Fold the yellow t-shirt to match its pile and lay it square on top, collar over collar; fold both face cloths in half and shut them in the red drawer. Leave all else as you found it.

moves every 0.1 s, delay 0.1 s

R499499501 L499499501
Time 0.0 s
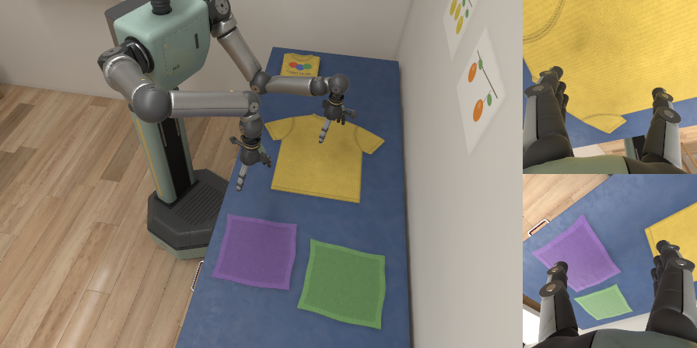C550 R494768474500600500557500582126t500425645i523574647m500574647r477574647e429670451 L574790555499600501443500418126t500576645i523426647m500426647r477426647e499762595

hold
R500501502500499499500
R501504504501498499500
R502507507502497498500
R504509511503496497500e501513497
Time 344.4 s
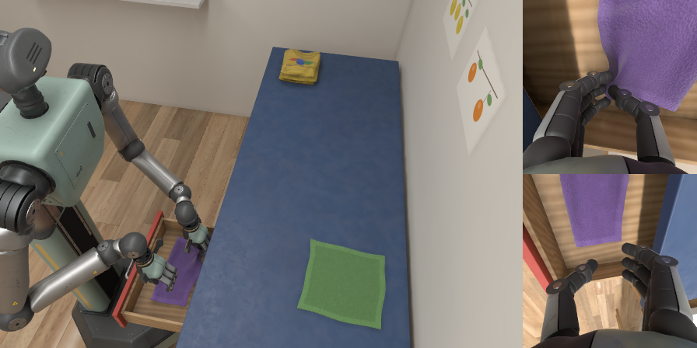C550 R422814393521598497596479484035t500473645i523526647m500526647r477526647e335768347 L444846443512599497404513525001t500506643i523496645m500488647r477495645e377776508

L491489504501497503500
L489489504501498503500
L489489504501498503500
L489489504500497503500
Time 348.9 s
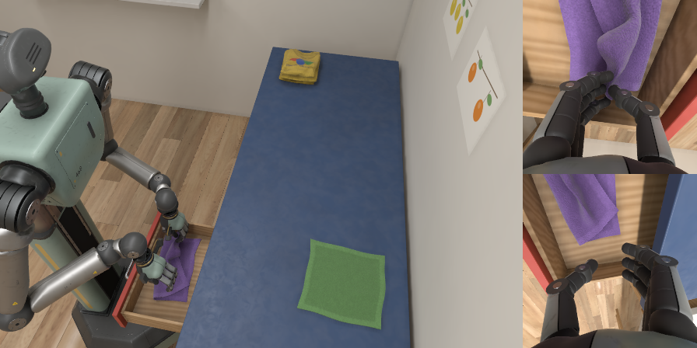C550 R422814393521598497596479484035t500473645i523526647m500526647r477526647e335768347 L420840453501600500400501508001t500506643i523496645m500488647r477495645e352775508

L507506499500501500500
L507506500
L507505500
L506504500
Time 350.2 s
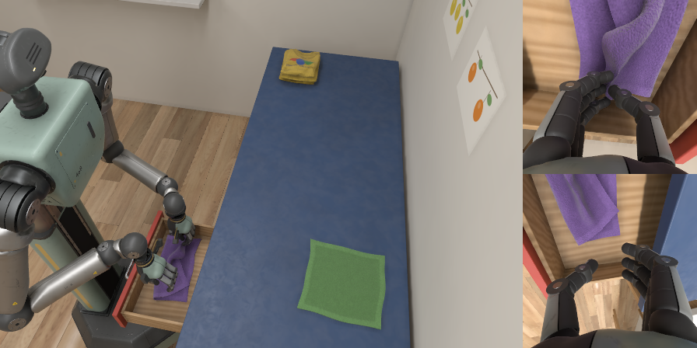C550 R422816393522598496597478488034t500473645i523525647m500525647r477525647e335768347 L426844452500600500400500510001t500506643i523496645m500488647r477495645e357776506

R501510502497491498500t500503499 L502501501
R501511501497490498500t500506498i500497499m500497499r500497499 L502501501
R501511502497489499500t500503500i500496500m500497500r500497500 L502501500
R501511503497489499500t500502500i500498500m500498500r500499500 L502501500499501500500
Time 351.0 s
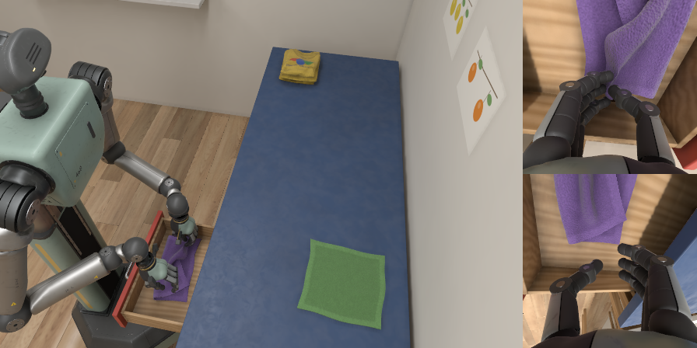C550 R424825394527596495594474520022t500480644i523520646m500520646r477520646e334767346 L428846452500600499401500510001t500506643i523496645m500488647r477495645e359776505

R501510503497489499500t500503501i500495500m500496500r500496500 L502501500
R501510503497489499500t500503500i500496500m500496500r500496500 L501501500500501500500
R501510504497490498500t500501500i500500501m500499500r500499500 L501501500
R502509504497491498500t500503499i500499500m500499500r500499500 L501501500
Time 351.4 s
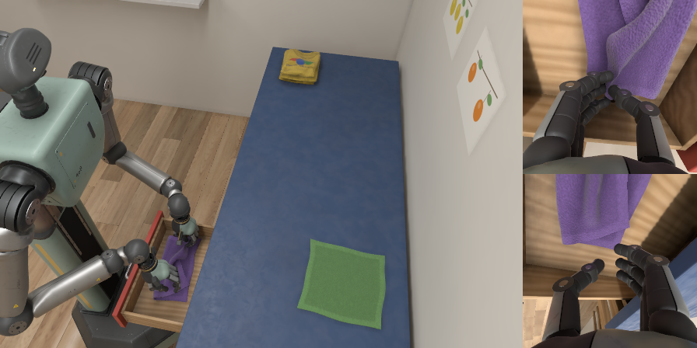C550 R425830396530595495589473537015t500483645i523515646m500516646r477516646e337767343 L429847452500600500401500511001t500507643i523496645m500488647r477495645e360777505

R502509504497492499500t500501500i500499500m500499500 L501501500
R503509505497492499500t500503500i500496499m500496500r500496500 L500502500
R503509506497491498500t500502500i500498500m500499500r500499500 L500502500
R503508506496491498500t500500501 L501501500
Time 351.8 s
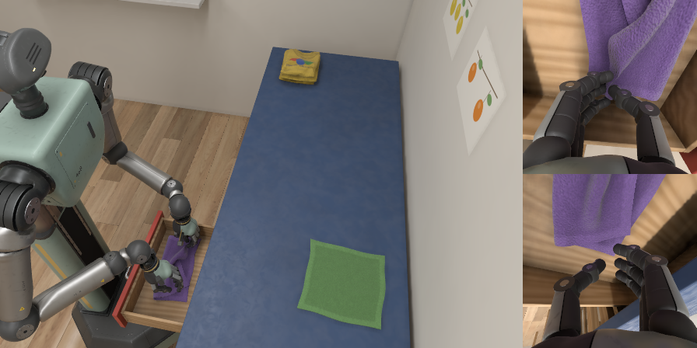C550 R426835398533594494583474549011t500485644i523513646m500514646r477514646e342766340 L430848452500600500401500511001t500506643i523496645m500488647r477495645e361777505

R503508505496492498500t500502500i500498500m500497500r500497500 L501501501500501500500
R503508506497491498500t500501500i500499500m500499500r500499500 L501502501
R503508506497491499500t500506498i500497499m500497499r500497499 L500502500
R503508507497492499500t500502500i500497500m500498500r500498500 L500501500
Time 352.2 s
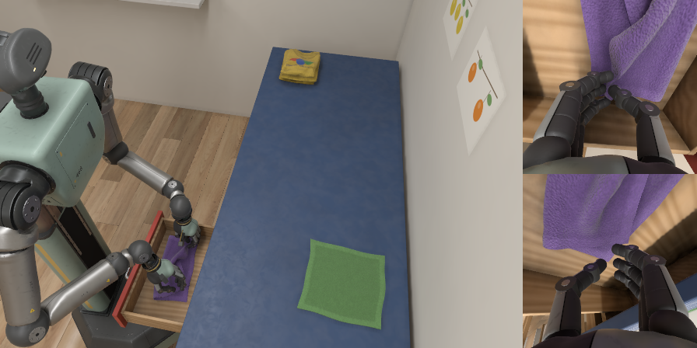C550 R428838400537593494575474561008t500486645i523512646m500512646r477513646e350765336 L430848452500600500401500512001t500506643i523496645m500488647r477495645e362777505

R503507506497492499500t500504500i500495500m500496500r500496500 L500501501
R503506505497493499500t500503501 L501501501
R502505504498494499500i500495500m500496500r500496500 L500501500
R501502504499496499500t500504500m500496500r500496500
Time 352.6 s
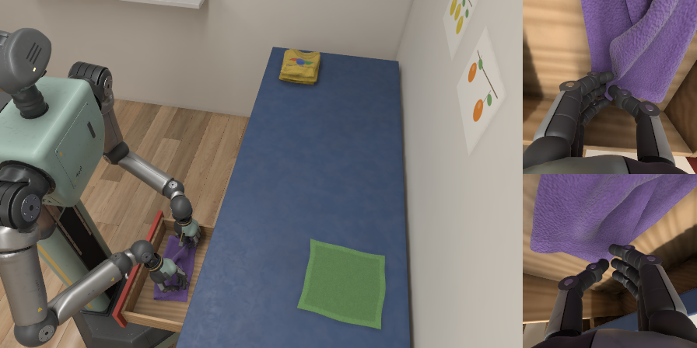C550 R430842402539592493567476570001t500490645i523507646m500509646r477509646e356765336 L431849452500600500401500512001t500506643i523496645m500488647r477495645e363777505

R500501502t500504500m500496500r500496500
Rt500502499i500499500m500499500r500501500
Rt500504498i500498499m500498499r500499499
Rr500499500
Rt500503499m500497499
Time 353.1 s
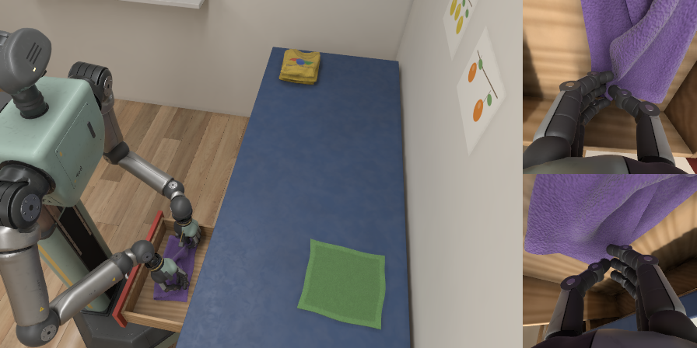C550 R430842403540591494565476572000t500493644i523504646m500508647r477506646e357765336 L431849452500600500401500512001t500506643i523496645m500488647r477495645e363777505

Rt500503499i500499500
L500501500
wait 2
L499501501
hold
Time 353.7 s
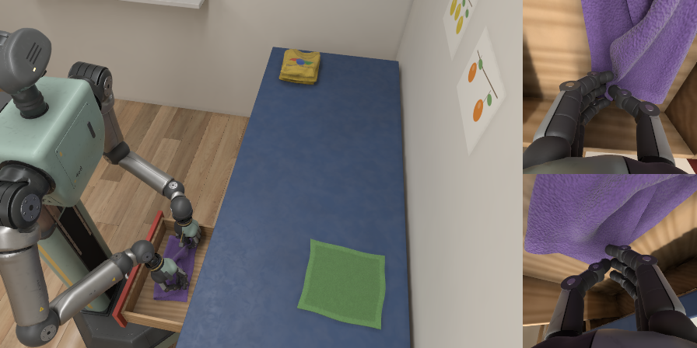C550 R430842403540591494565476572000t500493644i523503646m500508647r477505646e357765336 L431849452500600500401500512001t500506643i523496645m500488647r477495645e363777505

hold
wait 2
R500500501
R501502502 L499501500
R502503503
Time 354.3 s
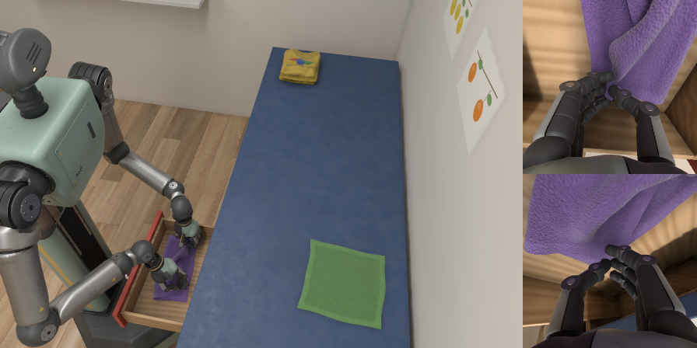C550 R430843403540592494565476572000t500493644i523503646m500508647r477505646e357765336 L431850452500600500401500512001t500506643i523496645m500488647r477495645e363777505

R503504503 Lt500493497r500501500
R503504503
R502504502
R502503502
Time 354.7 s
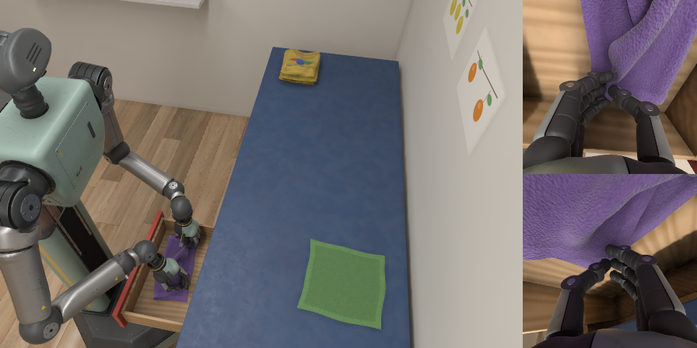C550 R431845404540592494565476572000t500493644i523503646m500508647r477505646e357766338 L431850452500600500401500512001t500506643i523496645m500488647r477496645e363777505

R501503501t500503499
R500502501t500508497i500497499m500494498r500497499
R499502501t500512494i500495498m500492497r500495498
R499499500
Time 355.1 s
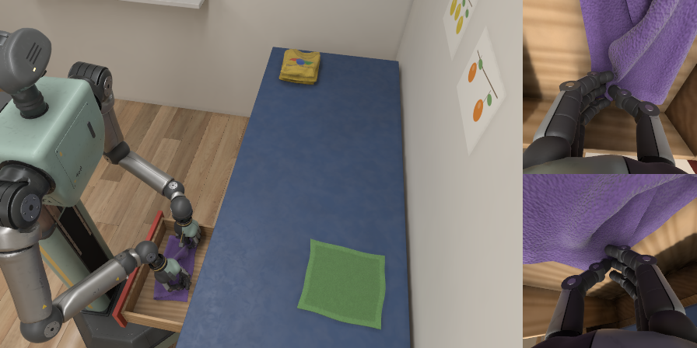C550 R432846404540591494565476572000t500495644i523501645m500508647r477504646e357767339 L431850452500600500401500512001t500506643i523496645m500488647r477496645e363777505

Rm500491496
hold
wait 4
R501500499
R502500497
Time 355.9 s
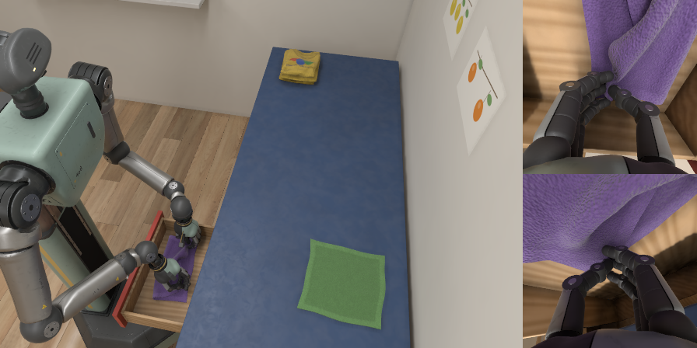C550 R432846404540591494565476572000t500496643i523498644m500509647r477501644e357767339 L431850452500600500401500512001t500506643i523496645m500488647r477496645e363777505

R502500496
R502500496
R501500496
R502500496
